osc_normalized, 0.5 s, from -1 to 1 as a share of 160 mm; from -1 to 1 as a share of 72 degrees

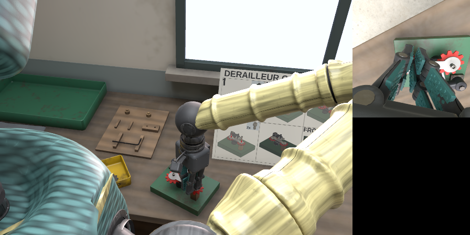R 527 -180 95, 0 0 -100, 70 72 -1, 7. Camera -182 -251 897, 77 12 -62, 15 -99 -1

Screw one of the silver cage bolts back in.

[0.010, 0.010, 0.000, 0.004, 0.000, -0.121, 1.00]
